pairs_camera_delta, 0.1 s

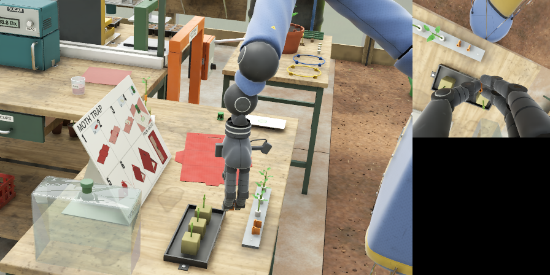R 62 155 1442, -6 92 39, 15 39 -91, 0, tips 0 -11 176, 15 7 177, -15 10 178. Base. Camera 879, 7 -91 -42

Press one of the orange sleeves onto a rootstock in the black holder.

position x=-22 y=+1 z=-5 rotation rx=+0.4 ry=-16.0 rz=-7.2 thumb thumb_x=+0 thumb_y=+8 thumb_z=-3 index index_x=+0 index_y=-3 index_z=-1 middle middle_x=+0 middle_y=-10 middle_z=-4 | base forward=+0 left=+0 turn_left=+0.0
